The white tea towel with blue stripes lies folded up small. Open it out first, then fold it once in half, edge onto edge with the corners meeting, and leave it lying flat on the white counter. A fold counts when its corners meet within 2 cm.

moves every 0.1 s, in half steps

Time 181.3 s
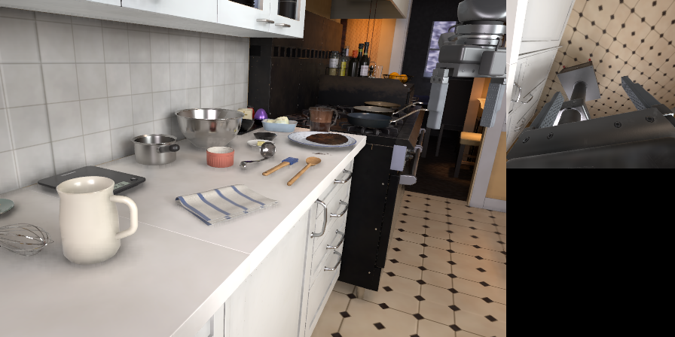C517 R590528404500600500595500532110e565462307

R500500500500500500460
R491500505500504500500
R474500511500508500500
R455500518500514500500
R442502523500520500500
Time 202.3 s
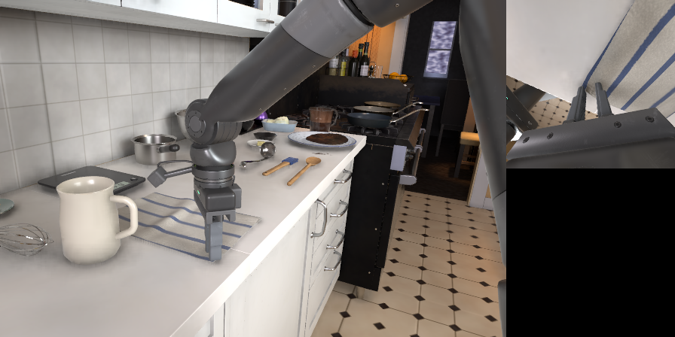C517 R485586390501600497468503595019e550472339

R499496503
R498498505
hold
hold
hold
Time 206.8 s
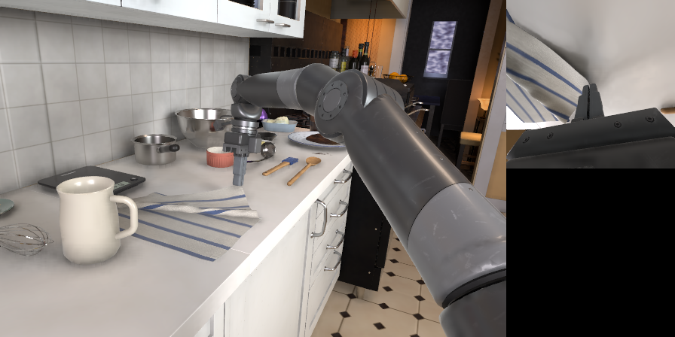C517 R494581467492598484548518586001e539520384

R554502522496536505500
R556500516492536506500
R556500512490536507500
R555502510491536509500
R556504509493534508500
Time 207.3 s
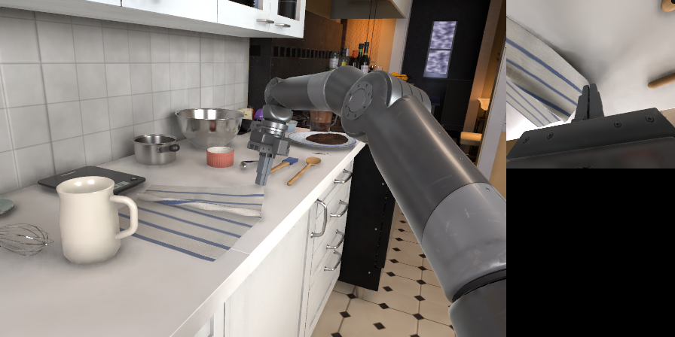C517 R509582471480596482572527564001e550520385

R558504508497534504500
R557504507502532495500
R552504505507532487500
R545506504508530485500
R538506503507528487500e514470484
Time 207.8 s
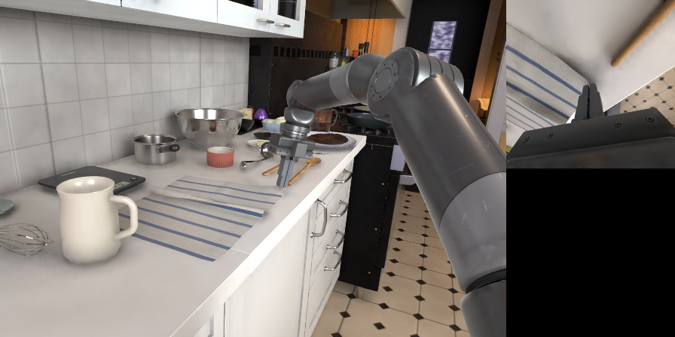C517 R522583472483598491589519542001e557512381

R531506504504524491500
R524504503503518492500
R516504501504512494500
R509504500503508496500
hold
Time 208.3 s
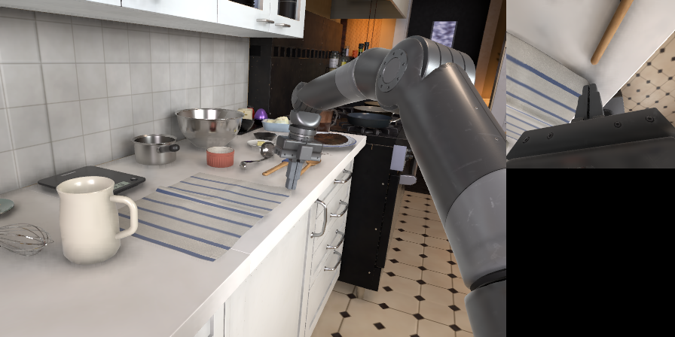C517 R527584473487599496594514531001e559508379

hold
hold
hold
R500498500500500500512
hold
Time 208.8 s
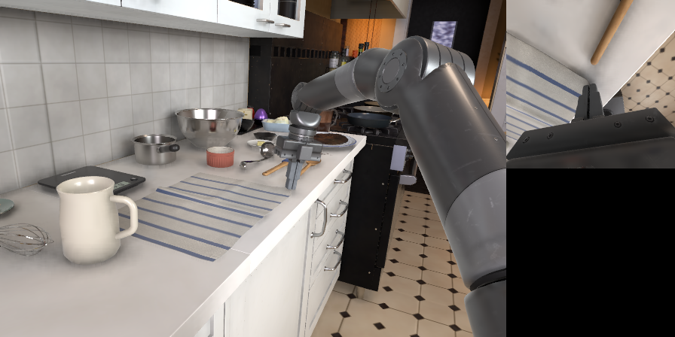C517 R527584473487599496594514530001e559508379

hold
hold
hold
hold
R499498498501500497521
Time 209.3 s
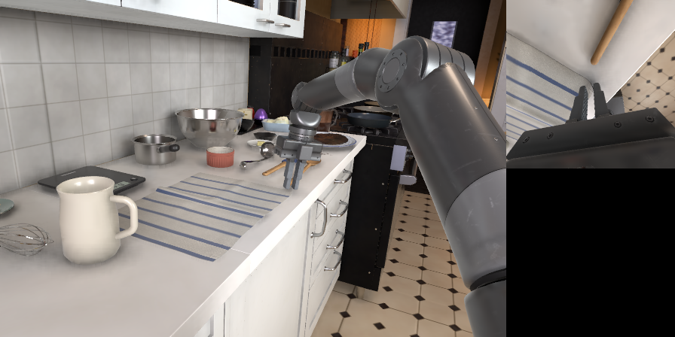C517 R527584473487599496594514530017e559508379

R499492498501500493500
R500486500503500489500
R506480504504500487500
R507480501503500489500
R503488501
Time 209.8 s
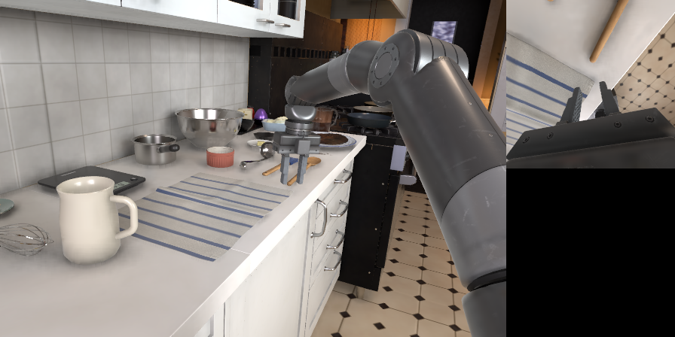C517 R528580473496600499595505530034e555506378

hold
hold
hold
R496520500499500498497
R493538499
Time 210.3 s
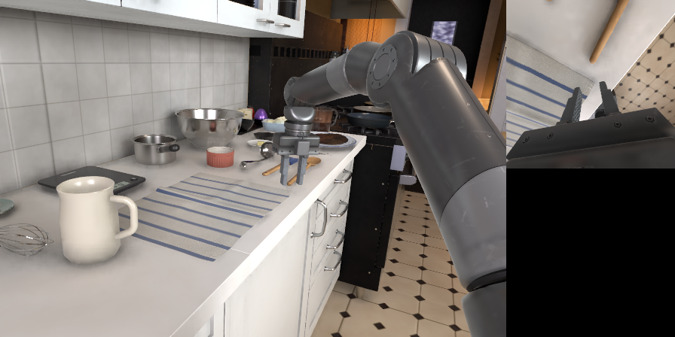C517 R527583473496600498595504531034e555507378

R493538499
R497520499502500499500
R499510498
R500506500
hold
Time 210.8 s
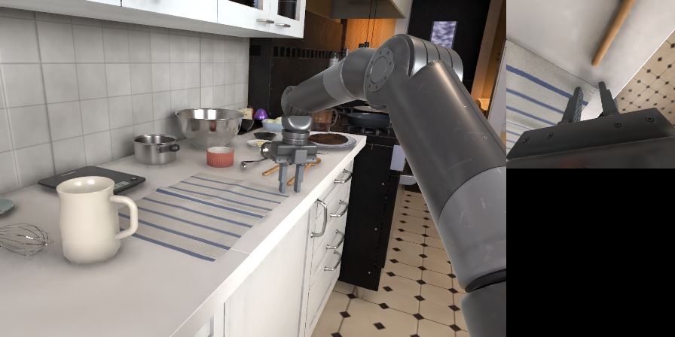C517 R526587473497600499595503531031e554508378

hold
R500506500500500500488
hold
hold
hold
